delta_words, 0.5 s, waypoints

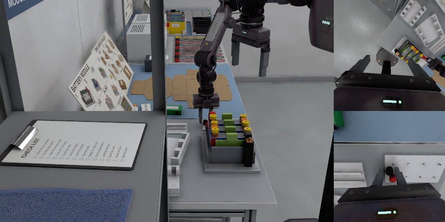R 157 801 1606, 0 100 0, 100 0 6, 32. L 235 391 1136, 0 100 0, -51 0 86, 110. Base. Camera 829, -1 42 91, 100 2 0

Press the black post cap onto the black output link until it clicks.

R up 3 near 1 tipaway 0 close 22 L right 0 B500500500
